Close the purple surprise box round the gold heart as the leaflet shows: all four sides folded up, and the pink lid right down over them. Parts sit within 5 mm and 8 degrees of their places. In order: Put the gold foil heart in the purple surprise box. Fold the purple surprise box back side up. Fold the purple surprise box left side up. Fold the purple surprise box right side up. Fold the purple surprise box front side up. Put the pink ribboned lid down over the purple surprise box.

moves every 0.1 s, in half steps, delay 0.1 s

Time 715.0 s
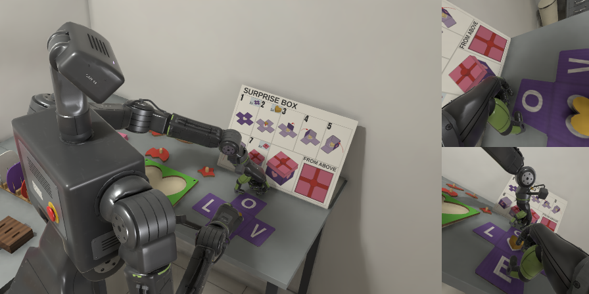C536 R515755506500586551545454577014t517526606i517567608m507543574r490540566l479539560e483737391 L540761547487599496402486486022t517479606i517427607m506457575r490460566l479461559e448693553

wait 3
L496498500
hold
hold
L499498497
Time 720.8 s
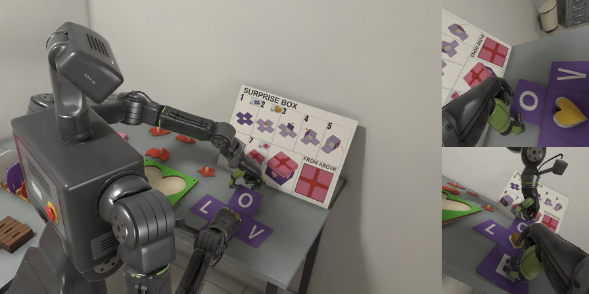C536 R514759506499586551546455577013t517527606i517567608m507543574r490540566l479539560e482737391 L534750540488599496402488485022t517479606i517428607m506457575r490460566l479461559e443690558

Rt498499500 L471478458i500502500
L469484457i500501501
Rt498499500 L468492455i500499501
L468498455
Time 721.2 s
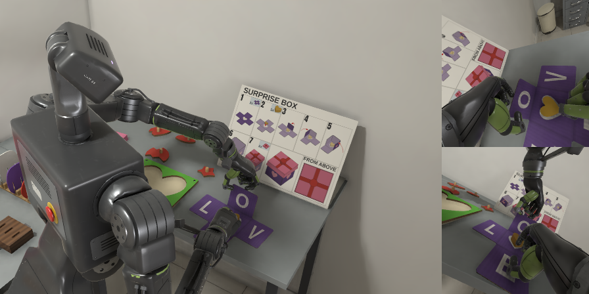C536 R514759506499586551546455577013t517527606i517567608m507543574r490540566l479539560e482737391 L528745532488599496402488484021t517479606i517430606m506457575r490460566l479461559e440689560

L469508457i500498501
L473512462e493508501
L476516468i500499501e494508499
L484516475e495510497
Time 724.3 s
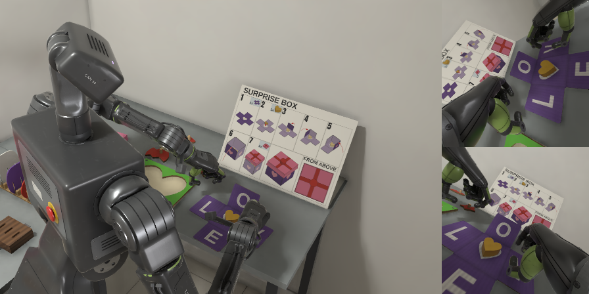C536 R537754510499586551544454577014t517526607i517567608m507543574r490540566l479539560e501734395 L503749542503599513401505484022t517479606i516427608m506457575r490460566l479461559e411690569

R575504517 L497564498506500494500e496530486
R550500510 L497542496
R518498501 L499514497503500499500
R501498498 L498500499503500499500
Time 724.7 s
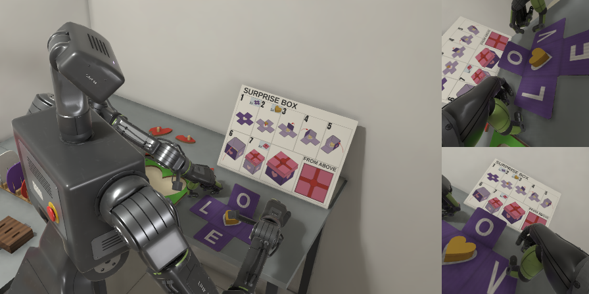C536 R551755513499586551544454577014t517526607i517567608m507543574r490540566l479539560e514729399 L502761543506598517402508484022t517479606i516427608m506457575r490460566l479461559e409697566

R498498499 L497498498
L498498499
hold
hold
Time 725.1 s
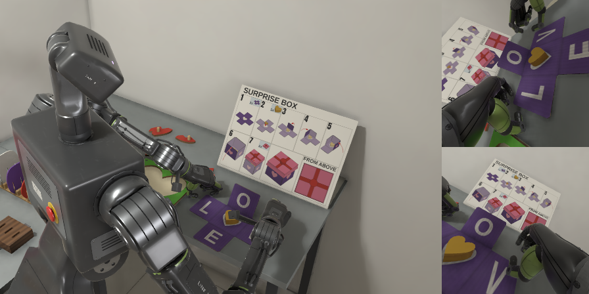C536 R551755513500586551544454577014t517526607i517567608m507543574r490540566l479539560e514728399 L502761543506598518402509484022t517479606i516427608m506457575r490460566l479461559e409697566

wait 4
L499496497
hold
hold
L498498499
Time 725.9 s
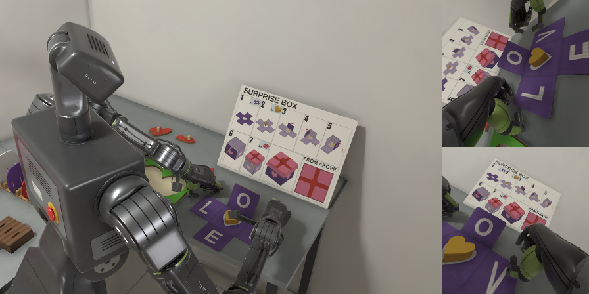C536 R551755513500586551544454577014t517526607i517567608m507543574r490540566l479539560e514728399 L502761543506598518402509484022t517479606i516427608m506457575r490460566l479461559e410697566

hold
R498502499 L497502501
R498512499498500499500 L496508503
R498518499 L498512503
R498518499501498498500 L501512498
R498514499501498498500 L507508492498500499500
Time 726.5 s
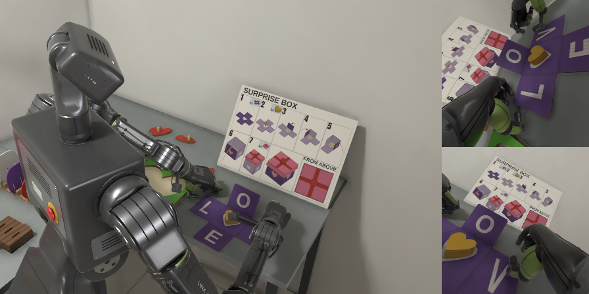C536 R551758513500586551544455577014t517526607i517567608m507543574r490540566l479539560e514729399 L502762543506598518402509484022t517479606i516427608m506457575r490460566l479461559e409698565

R499512497 L510502490
R499514497 L513500489
Rt499499500 L512500491
L511500492t501500501
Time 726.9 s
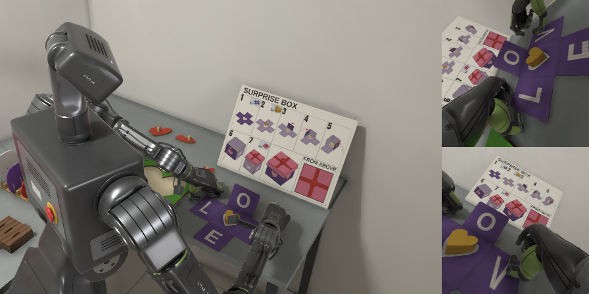C536 R551759513500586551543454577012t518528606i517567608m507543574r490540566l479539560e514728399 L504763542506598517402509484022t516479606i516427608m506457575r490460566l479461559e411699565

L511500492
Rt499498501 L508500493
Lt504499500
Rt500497501
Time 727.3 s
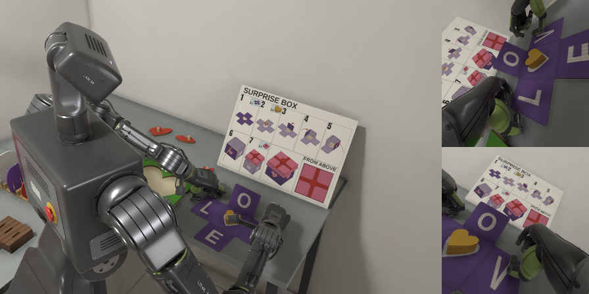C536 R551759513500586550543455578012t517528606i517567608m507543574r490540566l479539560e514728399 L505763541506598517402509484024t514481607i516427608m506457575r490460566l479461559e413699564

Lt505498499
hold
Rt500497501 L506500494t506497499
L507498492
Rt500497501 L507496492t506497499
Lt506497499
Rt501497501 L506494494t506496499
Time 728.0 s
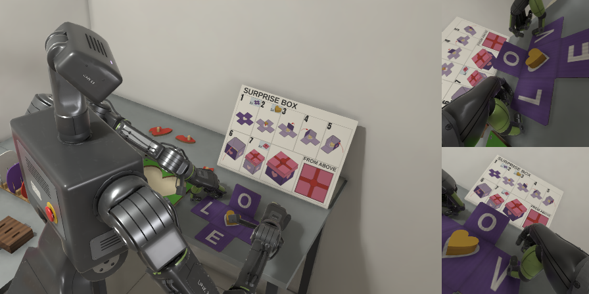C536 R551759513500586550543455578013t516527606i517567608m507543574r490540566l479539560e515728399 L505763541506598517402508484024t515481607i516427608m506457575r490460566l479461559e413699564

L506490494
Rt502497501 L507486492
L507484492t505495498
L507480492
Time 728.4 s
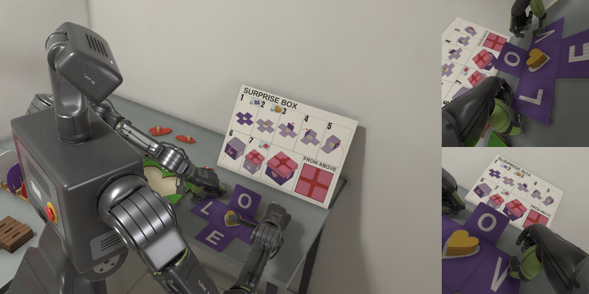C536 R551759513500586550543455578014t516526606i517567608m507543574r490540566l479539560e515728399 L505762541506598517402508484024t517481607i516427608m506457575r490460566l479461559e413699564

Rt503497501 L508478491t505494498
L508480491
Lt505494498
Lt499500500
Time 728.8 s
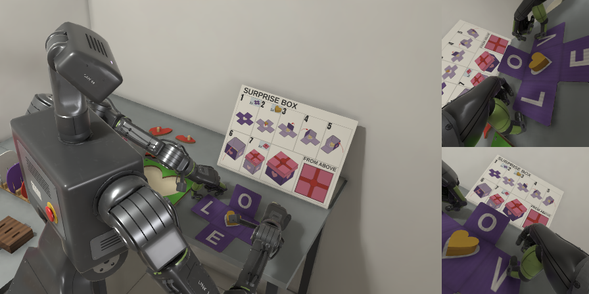C536 R551759513500586550543455578014t517526606i517567608m507543574r490540566l479539560e515728399 L506759540506598517402509484020t520477606i516427608m506457575r490460566l479461559e414698565

Lt496503501
hold
Lt497502501
hold
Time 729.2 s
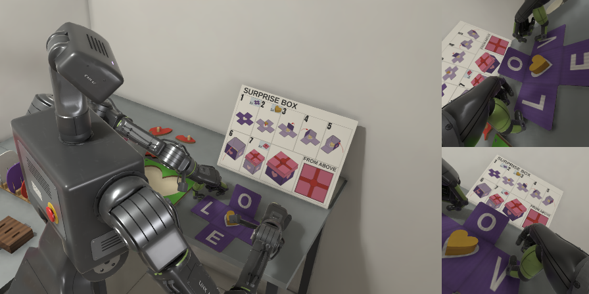C536 R551759513500586550543455578013t518527606i517567608m507543574r490540566l479539560e515728399 L506759540506598517402509484021t518478606i516427608m506457575r490460566l479461559e414698565

L499498502
hold
L499498502
Rt500496501
hold
L497498501500502500500
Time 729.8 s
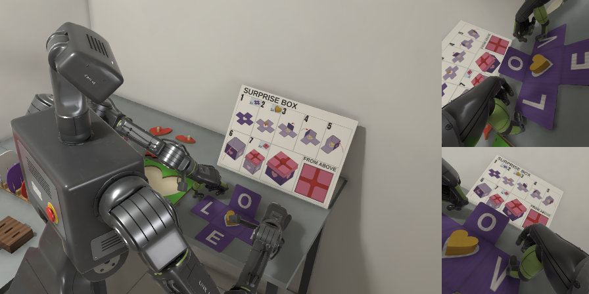C536 R551759513500586550543455578014t518526606i517567608m507543574r490540566l479539560e515728399 L506759540506598517402509484022t516479607i516427608m506457575r490460566l479461559e414698565

L493500501500516500500
L488504500500530500500
L487506499500536500500
L485506498500536500500
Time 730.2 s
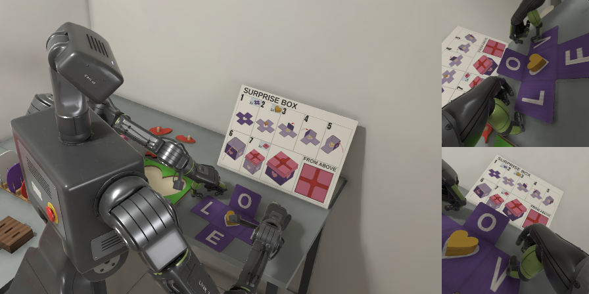C536 R551759513500586550543455578014t517526606i517567608m507543574r490540566l479539560e515728399 L505759540508598516401509495022t516479607i516427608m506457575r490460566l479461559e411696566

L487512499500530500500e491474511
Rt501496500 L490518501500520500500
L496516500500510500500
L502508497
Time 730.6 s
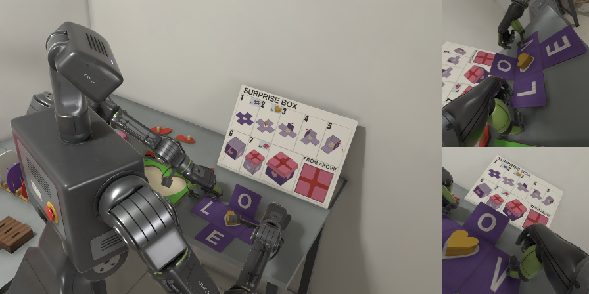C536 R551759513500586550543455578014t517526606i517567608m507543574r490540566l479539560e515728399 L503762540511598515402509516022t516479607i516427608m506457575r490460566l479461559e409691568

L508502491
L510500490
L512500491
Rt500495501 L510500494t501501500
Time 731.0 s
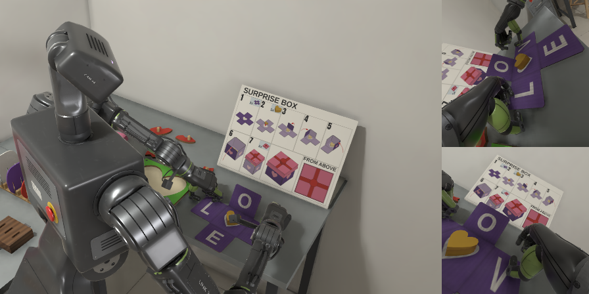C536 R551759513500586550543455578014t517526605i517567608m507543574r490540566l479539560e515728399 L504763539512598514402509518022t516479607i516427608m506457575r490460566l479461559e411692568

Rt500494501 L507500495
L505498496
Rt501494501 L503496495
Rt501493501 L503494495
